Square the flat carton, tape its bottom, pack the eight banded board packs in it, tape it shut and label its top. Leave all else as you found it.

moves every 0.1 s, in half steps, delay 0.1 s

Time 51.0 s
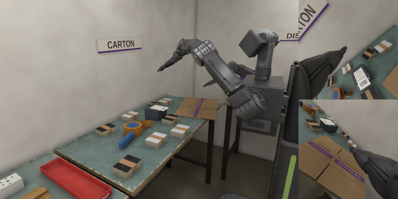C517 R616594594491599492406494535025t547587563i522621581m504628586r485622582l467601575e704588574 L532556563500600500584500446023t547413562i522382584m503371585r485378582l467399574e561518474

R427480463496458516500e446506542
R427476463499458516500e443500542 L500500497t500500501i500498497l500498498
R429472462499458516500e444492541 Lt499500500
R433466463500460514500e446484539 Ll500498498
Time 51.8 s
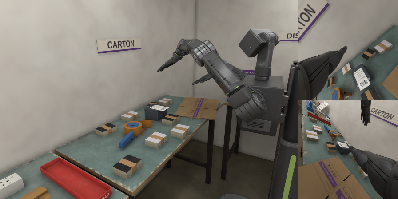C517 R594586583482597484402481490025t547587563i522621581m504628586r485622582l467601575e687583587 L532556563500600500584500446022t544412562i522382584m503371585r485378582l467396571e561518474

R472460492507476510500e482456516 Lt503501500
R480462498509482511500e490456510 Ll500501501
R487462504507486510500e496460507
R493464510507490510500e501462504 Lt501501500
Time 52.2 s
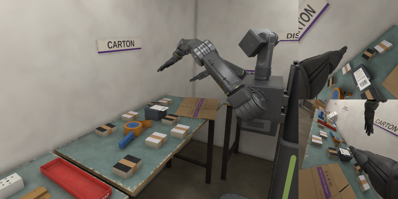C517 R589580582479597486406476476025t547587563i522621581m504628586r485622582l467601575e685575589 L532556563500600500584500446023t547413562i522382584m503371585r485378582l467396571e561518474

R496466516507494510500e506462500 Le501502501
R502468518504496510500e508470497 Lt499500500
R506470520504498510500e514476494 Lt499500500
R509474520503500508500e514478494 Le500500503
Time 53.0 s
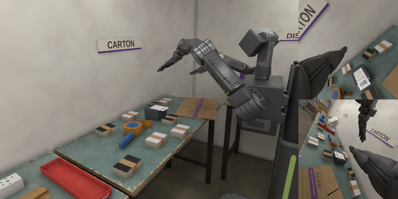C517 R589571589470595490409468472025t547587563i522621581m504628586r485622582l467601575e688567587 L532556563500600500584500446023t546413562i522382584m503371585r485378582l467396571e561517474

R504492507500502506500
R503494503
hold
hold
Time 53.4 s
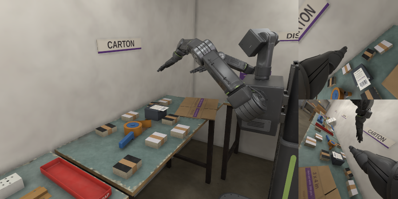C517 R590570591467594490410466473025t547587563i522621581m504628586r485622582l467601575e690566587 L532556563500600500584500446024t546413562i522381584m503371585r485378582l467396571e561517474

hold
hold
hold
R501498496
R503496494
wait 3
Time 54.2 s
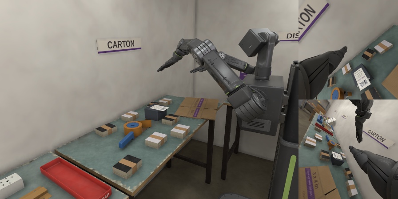C517 R590569591467594490410466473025t547587563i522621581m504628586r485622582l467601575e690566586 L532556563500600500584500446024t546413562i522381584m503371585r485378582l467396571e561517474

R484508493480514489500 L489512465510486484500e465496464
R467516491461530477500 L479526432519472471500e438490426
R454524487447540468500 L470538407526462458500i500499499e423488395
R449524487441546466500 L468544397530458454500e420498384
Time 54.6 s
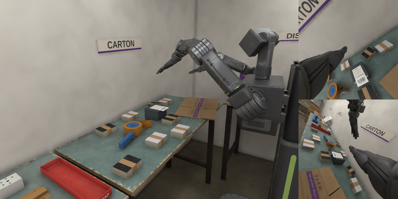C517 R586572589475594477405472490025t547587563i522621581m504628586r485622582l467601575e684570589 L530559555512599509589493456024t546413562i522381584m503371585r485378582l467396571e554515464

R450526485441546466500 L471544394530456451500e421512380
R453526488441548466500 L474544394529456453500i500499499e427522377
R453528488440548464500 L473544396529456453500i500499499e437526378
R453528488439548466500 L473546396529456453500e447530377
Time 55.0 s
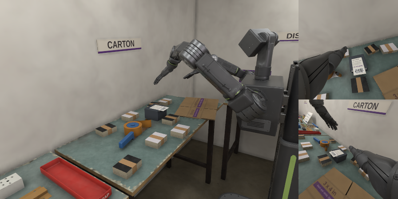C517 R579576587484586452403494522025t547587563i522621581m504628586r485622582l467601575e674575592 L526566539532589531594475476024t546413562i522380582m503371585r485378582l467396571e542517443

R453530488439546466500 L473548396529456453500i500499499e455536376
R454530487440546467500e456510508 L474548394527456451500e464542376
R454530487441546466500e461504506 L475548396529458450500e472550376
R456530485440548464500e463504506 L475548396530458451500e475568373
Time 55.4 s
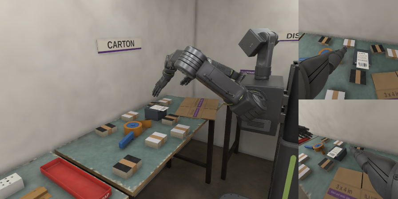C517 R571581584483568428413524543025t547587563i522621581m504628586r485622582l467601575e667577594 L521574523543571555588452493025t546413562i522379581m503371585r485378582l467396571e536523422

R456530485440548464500 L475550396529458453500e478584373
R456530485440548464500 L477550397529458453500e484600373
R457532484440548464500 L478550399529458453500e495608376
R457532484439548466500 L478550399529456453500e510614377
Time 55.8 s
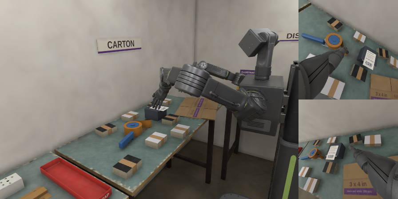C517 R563585582473545415435557550025t547587563i522621581m504628586r485622582l467601575e661578594 L518581507543548576572431502025t546413562i522379581m503371585r485378582l467396571e533538400

R459532482439548466500 L478548399529456453500e525616385
R459532482440546467500 L478548399529456453500
R459532482440546464500 L480548400529458453500
R462528485443544467500 L481546407526460456500
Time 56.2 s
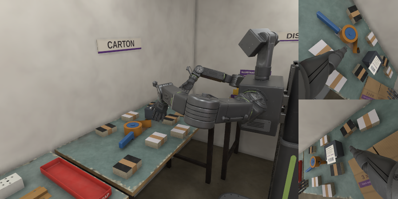C517 R555590579457521412461583539025t547587563i522621581m504628586r485622582l467601575e656581594 L513589491531523592550413504025t546413562i522379581m503371585r485378582l467396571e539557381

R473520488459532477500 L489534434519472469500
L495518465
hold
R500500500499502499500
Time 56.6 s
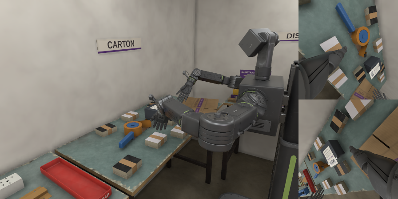C517 R551592577446510416475593528025t547587563i522621581m504628586r485622582l467601575e654583594 L511592483522511597537407502025t546413562i522379581m503371585r485378582l467396571e545565373

L501500499
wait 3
R503500500
R504500501 L503496500
hold
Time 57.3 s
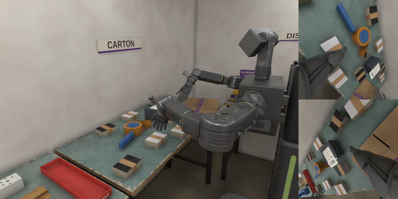C517 R551592577446511416476593528025t547587563i522621581m504628586r485622582l467601575e654583594 L511593483522511597537407502025t546413562i522379581m503371585r485378582l467396571e545565373

hold
R503498500
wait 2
R501496499 L501498499
R501492499e497492500 L501492499e499494501
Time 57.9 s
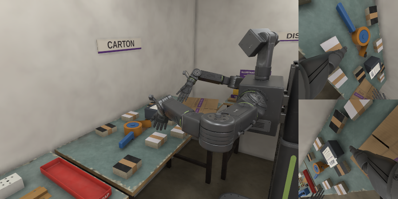C517 R551592578446511416476593528025t547587563i522621581m504628586r485622582l467601575e654582594 L511592483522511597537407502025t546413562i522379581m503371585r485378582l467396571e545565373

R501484499e497484500 L501484499500498500500e499484501
R503474500e497474500 L501472499e499474501
R503464500e497464500 L501464499e499462501
R503454500e497454500 L501454499e499452501
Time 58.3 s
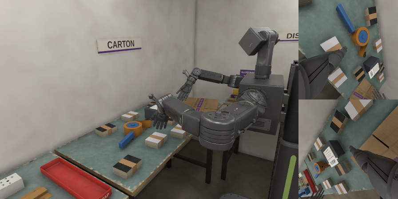C517 R551589578446511416476593528025t547587563i522621581m504628586r485622582l467601575e654579594 L511589483521511597537407503025t546413562i522379581m503371585r485378582l467396571e545562373

R501444499e497448500 L503444500e499446501
R501436499e497444500 L503436500e499444501
R501434499e496444501 L503434500e499444501
R501440499e497448500 L501442499e499448501
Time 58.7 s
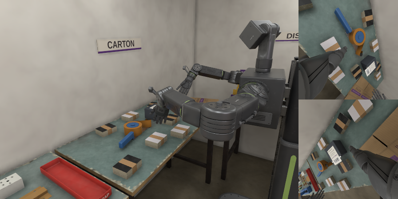C517 R551580578446511416475593528025t547587563i522621581m504628586r485622582l467601575e654570594 L511580483521511597537407503025t546413562i522379581m503371585r485378582l467396571e545553373

R501446499e497450500 L501446499e499448501
R501448499e497450500 L501448499e499448501
R501448499e497450500 L501448499e499448501
R503450500e497452500 L503450497e499450501
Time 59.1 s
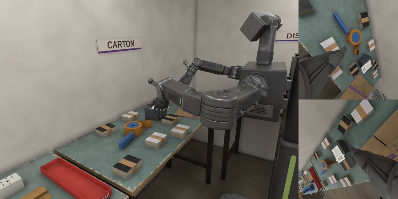C517 R551571578446511416476593528025t547587563i522621581m504628586r485622582l467601575e654561594 L511571483521511597537407503025t546413562i522379581m503371585r485378582l467396571e545544373

R503450500e499452499 L503450500e499450501
R503448500e499448499 L503448500e499446501
R501444499e497444500 L503444500e497442503
R501440499e497444500 L501440499e499442501
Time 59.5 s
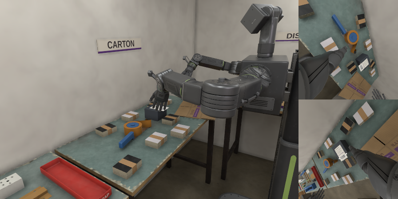C517 R551563578446511416475593528025t547587563i522621581m504628586r485622582l467601575e654553594 L511563483521511597537407503025t546413562i522379581m503371585r485378582l467396571e545536373

R501442499e497446500 L501442499e499444501
R501444499e497448500 L501444499e499446501
R501450499e499450499 L501450499e499448501
R503448500e499448499 L503448500e499444501
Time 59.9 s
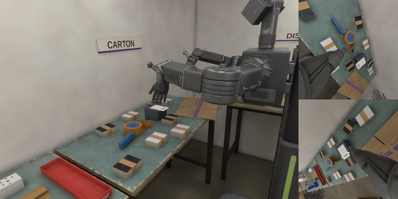C517 R551554578446511416475593528025t547587563i522621581m504628586r485622582l467601575e654544594 L511554483521511597537407503025t546413562i522379581m503371585r485378582l467396571e545527373

R503444500e499444499 L504444499e499442501
R503440500e497440500 L504440499e499438501
R503438497e497440500 L503438497e499438501
R503436497e497440500 L501436499e497438503
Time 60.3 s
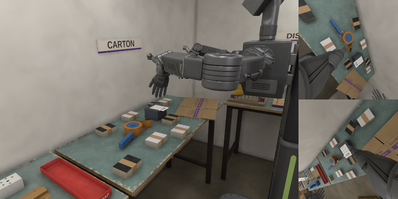C517 R551544578446511416475593528025t547587563i522621581m504628586r485622582l467601575e654534594 L511545483521511597537407503025t546413562i522379581m503371585r485378582l467396571e545517373

R501438499e497440500 L501438499e497438503
R503440500e497440500 L501440499e497438503
R503440500e497440500 L503440500e497438503
R503438500e497440500 L503438500e497438503
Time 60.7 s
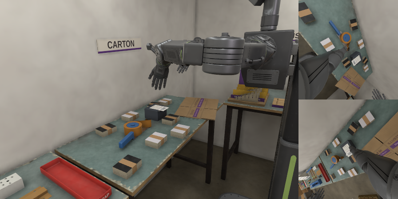C517 R551534578446511416476593528025t547587563i522621581m504628586r485622582l467601575e654524594 L511535483521511597537407503025t546413562i522379581m503371585r485378582l467396571e545507373

R501440499e497442500 L503440500e497438503
R501440499e497442500 L501440499e497440503
R501442499e497444500 L501440499e499442501
R501444499e497446500 L501444499e499444501
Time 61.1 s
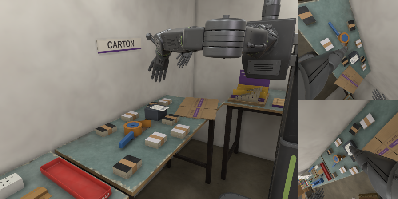C517 R551525578446511416475593528025t547587563i522621581m504628586r485622582l467601575e654515594 L511525483521511597537407503025t546413562i522379581m503371585r485378582l467396571e545498373

R503446497e497448500 L504446499e499446501
R504448499e499450499 L504450499e499446501
R504454499e500450500 L504454499e497446503
R503462500e500456500 L501464499e497452503
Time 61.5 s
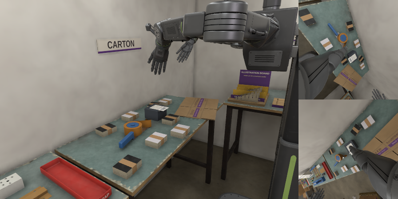C517 R551516578446511416476593528025t547587563i522621581m504628586r485622582l467601575e654506594 L511516483521511597537407503025t546413562i522379581m503371585r485378582l467396571e545489373

R501472499e499468499 L501472499e497464503
Re499484499
hold
hold
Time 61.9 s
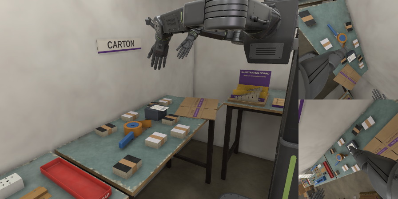C517 R551512578446511416476593528025t547587563i522621581m504628586r485622582l467601575e654502594 L511512483521511597537407503025t546413562i522379581m503371585r485378582l467396571e545485373

hold
hold
B500497500
B499491500
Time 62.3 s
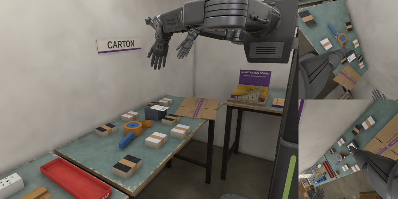C517 R551512578446511416476593528025t547587563i522621581m504628586r485622582l467601575e655502594 L511512483521511597537407502025t546413562i522379581m503371585r485378582l467396571e545485374

L504496501 B497482500
B495473501
B494464501
B493456501
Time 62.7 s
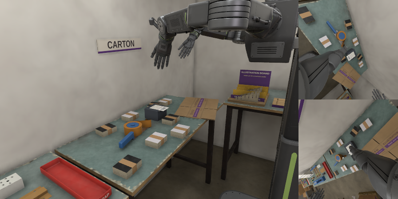C517 R558512586446511416476593528025t547587563i522621581m504628586r485622582l467601575e662502603 L518512490521511597537407502025t546413562i522379581m503371585r485378582l467396571e553485382

B493450500
B492445501
B491441501
B490437501
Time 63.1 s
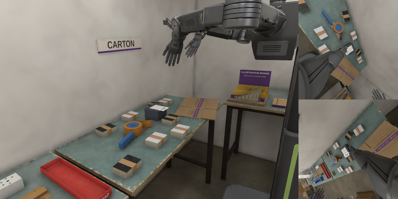C517 R574512604446511416475593528025t547587563i522621581m504628586r485622582l467601575e677502621 L534512509521511597537407503025t546413562i522379581m503371585r485378582l467396571e569485399

B490436501
B490436501
B491438501
B491440501
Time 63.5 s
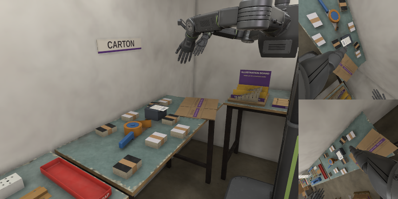C517 R593512625447511416475593527025t547587563i522621581m504628586r485622582l467601575e695502642 L554512530521511597537407503025t546413562i522379581m503371585r485378582l467396571e588485420

B492444501
B492449501
B493456501
B494463500
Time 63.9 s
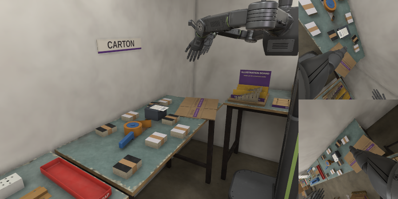C517 R608512643447510416475593527025t547587563i522621581m504628586r485622582l467601575e710502659 L569512547520511597537407503025t546413562i522379581m503371585r485378582l467396571e603485437

B496471500
B497480500
R497498494 B498489500
hold
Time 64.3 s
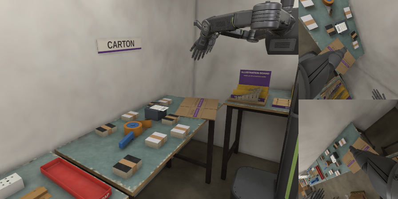C517 R614512650447510416475593527025t547587563i522621581m504628586r485622582l467601575e716502667 L575512555520511597537407503025t546413562i522379581m503371585r485378582l467396571e610485445

hold
hold
hold
hold
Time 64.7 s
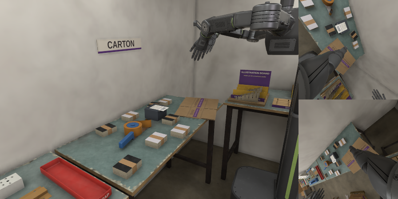C517 R613512649447511416475593528025t547587563i522621581m504628586r485622582l467601575e716502666 L574512553520511597537407503025t546413562i522379581m503371585r485378582l467396571e609485444

hold
hold
hold
hold
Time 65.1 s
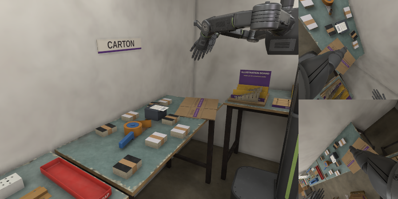C517 R614512649447511416475593527025t547587563i522621581m504628586r485622582l467601575e716502667 L575512554520511597537407503025t546413562i522379581m503371585r485378582l467396571e609485445

R503544497 L503544497
R503590497 L504590499
R504626499 L504626499
R503638500 L503638500
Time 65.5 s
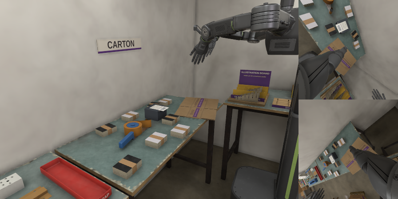C517 R614523649447510416475593527025t547587563i522621581m504628586r485622582l467601575e718506666 L575523554520511597537407503025t546413562i522379581m503371585r485378582l467396571e609486445

R504642499e500534492 L503642497e475522523
R504644499e497546486 L503644497
R506642497e493554482 L504644496500500500500
R504642496 L504644496
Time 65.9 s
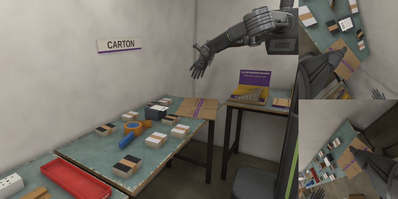C517 R614546649447510416475593527025t547587563i522621581m504628586r485622582l467601575e718514664 L575547554521510597537407502025t546413562i522379581m503371585r485378582l467396571e604490450

R503642497 L504644496
R503642497 L503642497
R503634497 L503636497
R504624499 L503628497
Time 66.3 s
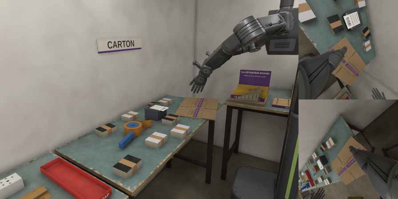C517 R614570649447510416475593527025t547587563i522621581m504628586r485622582l467601575e714524659 L575570554521510597537407502025t546413562i522379581m503371585r485378582l467396571e600500456

R504610499501502499500 L501612496
R503598497 L501598496
R503586497 L503588497
R503578497 L503580497
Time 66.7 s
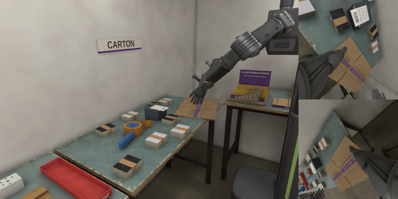C517 R614587649447511416475593527025t547587563i522621581m504628586r485622582l467601575e709532654 L575587554521510597537407502025t546413562i522379581m503371585r485378582l467396571e602514460

R503552497 L503556497
R501528499
R501508499
hold
